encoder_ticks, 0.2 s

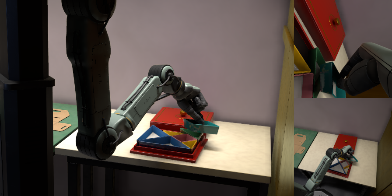R joints -21 0 123 -13 -70 -36, 586 126 98, 47 -41 -79, 72 69 8, 0, tips 20 47 148, 22 64 150, 8 54 76, -14 52 67. Torso joints 600. Base. Camera -432 -1163 609, 50 83 -26, 86 -51 4
1808,2043,3451,1903,1253,1641,0,20,47,148,22,64,150,8,54,76,-14,52,67,600,0,0,2048

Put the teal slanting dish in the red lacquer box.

1705,2046,3448,1800,1222,1747,0,22,58,144,24,53,146,8,54,76,-14,51,67,600,0,0,2048
